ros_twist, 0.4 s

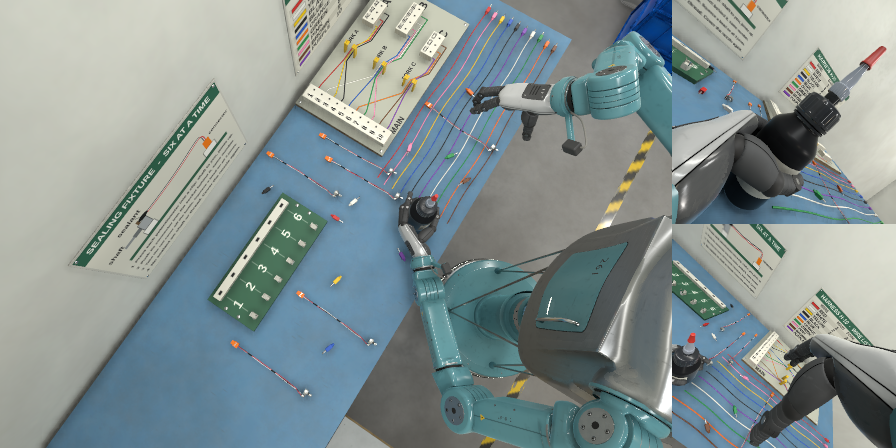R 449 -190 342, 0 0 -100, 100 0 0, 96, tips 15 -12 123, 21 106 124, 4 106 125. L 476 -46 65, 6 -100 -6, -100 -6 0, 51, tips 15 -20 124, 20 -98 127, 4 -75 125. Base. Camera 531 306 1139, 11 -17 -98, -85 -53 0

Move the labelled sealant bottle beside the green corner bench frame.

right_twist: {linear: {x: 0.000, y: 0.000, z: 0.000}, angular: {x: 0.00, y: 0.00, z: 0.00}}
right_gripper: {position: 0.096}
right_thumb: {thumb_x: 0.000, thumb_y: 0.000, thumb_z: 0.000}
right_index: {index_x: 0.000, index_y: 0.000, index_z: 0.000}
right_middle: {middle_x: 0.000, middle_y: 0.000, middle_z: 0.000}
left_twist: {linear: {x: 0.000, y: 0.000, z: 0.128}, angular: {x: 0.00, y: 0.00, z: 0.00}}
left_gripper: {position: 0.036}
left_thumb: {thumb_x: 0.000, thumb_y: 0.000, thumb_z: 0.000}
left_index: {index_x: 0.000, index_y: 0.000, index_z: 0.000}
left_middle: {middle_x: 0.000, middle_y: 0.000, middle_z: 0.000}
cmd_vel: {linear: {x: 0.000, y: 0.000}, angular: {z: 0.000}}
